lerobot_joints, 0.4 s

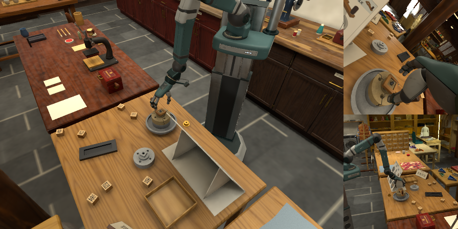R joints 30 54 119 -33 -2, 501 -240 154, 4 -5 -100, 88 -48 6, 69, tips 15 5 124, 21 89 125, 4 90 125. Torso joints 870. Base. Camera 1275 232 958, -63 -34 -70, -46 89 -1
{"j1.pos": 30.1, "j2.pos": 53.9, "j3.pos": 119.0, "j4.pos": -33.1, "j5.pos": -1.8, "grip.pos": 72, "thumb_x.pos": 14.9, "thumb_y.pos": 5.1, "thumb_z.pos": 124.1, "index_x.pos": 21.2, "index_y.pos": 88.8, "index_z.pos": 125.5, "middle_x.pos": 4.2, "middle_y.pos": 89.9, "middle_z.pos": 125.2, "t1.pos": 869.8, "forward.pos": 0.0, "left.pos": 0.0, "turn_left.pos": 0.0}

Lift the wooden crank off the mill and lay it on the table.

{"j1.pos": 30.2, "j2.pos": 58.5, "j3.pos": 112.6, "j4.pos": -28.1, "j5.pos": -2.0, "grip.pos": 55, "thumb_x.pos": 15.9, "thumb_y.pos": 17.9, "thumb_z.pos": 124.2, "index_x.pos": 21.1, "index_y.pos": 81.6, "index_z.pos": 125.4, "middle_x.pos": 4.2, "middle_y.pos": 84.2, "middle_z.pos": 125.2, "t1.pos": 869.8, "forward.pos": 0.0, "left.pos": 0.0, "turn_left.pos": 0.0}
